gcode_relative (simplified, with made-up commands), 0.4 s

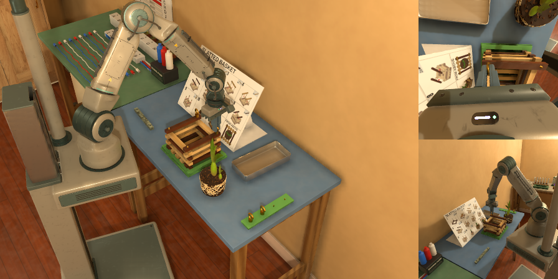R 509 17 151, 0 -1 -100, -92 -40 0, 5. Base. Camera 54 -1263 1298, 24 71 -66, 94 -33 -2

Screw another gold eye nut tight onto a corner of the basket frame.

G91 G1 X-0.3 Y-0.6 Z-0.1 A0.2 B0.1 C-50.4 S0.4
